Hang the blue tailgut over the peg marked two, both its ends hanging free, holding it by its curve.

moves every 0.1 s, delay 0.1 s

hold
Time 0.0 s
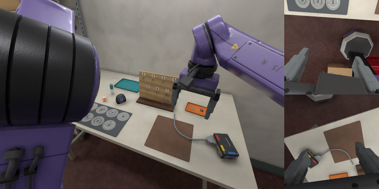C535 R537571328500600500414500550094e577542259 L435561353500600500586500450094e474514279

Le496498498
Le489494494
Le483492491
hold
hold
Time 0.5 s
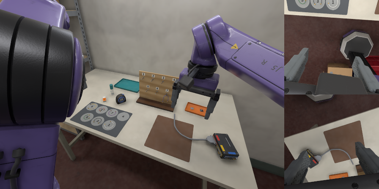C535 R537571328500600500414500550094e577542259 L435561353500600500586500450094e471513277

hold
hold
hold
hold
hold
B504500504
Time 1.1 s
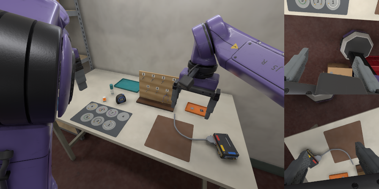C535 R537571328500600500414500550094e577542259 L435561353500600500586500450094e469512276

B512500512
B524500524
L500501503 B535501536
R500502504 B545502546
B553503554
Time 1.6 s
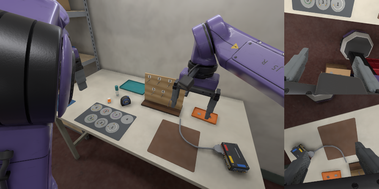C535 R537571328500600500414500550094e576542256 L435561353500600500586500450094e469512276

L499501501 B560503560
R499500501 B565504565
B568504568
L499501501 B569504569
B568504567
